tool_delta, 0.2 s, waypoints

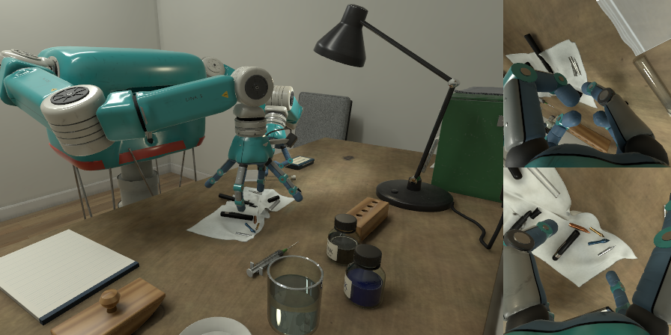R -3 251 592, 0 100 0, -38 0 -92, 84, tips 0 -51 124, 96 0 108, 0 46 123, -96 0 109. L 35 270 803, -19 84 -51, -8 50 86, 6, tips 0 0 124, 20 0 91, 0 -19 91, -19 0 91. Camera 315, 0 31 95, 100 1 0

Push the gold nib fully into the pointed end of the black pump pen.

R500501501500500482483t500508500i501500500m500488492r500500500 L500500500500500500501t500500500i500500500m500499500r500500500
